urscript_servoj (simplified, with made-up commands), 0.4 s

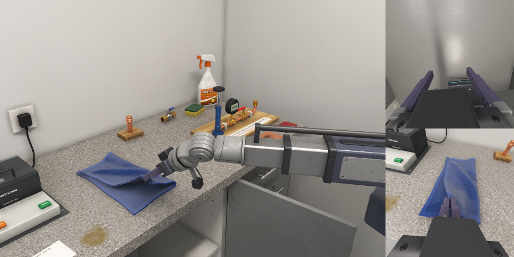R joints 59 73 72 -25 -43 33, 366 -820 988, 13 -77 -62, -99 -16 0, 3. L joints 0 158 185 0 -90 0, 793 169 898, 0 0 -100, 0 -100 0, 80. Torso joints 647. Camera 892 -151 1513, -67 -62 -40, -68 73 -1
right: servoj([1.0212, 0.073, 0.072, -0.4397, -0.7581, 0.5771])
right: rq_move(246)
left: servoj([-0.0004, 0.158, 0.185, -0.0008, -1.5713, 0.0001])
left: rq_move(0)
set_torso([0.647])

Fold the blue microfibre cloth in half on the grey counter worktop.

right: servoj([0.9445, 0.081, 0.079, -0.8268, -0.6972, 0.9685])
right: rq_move(255)
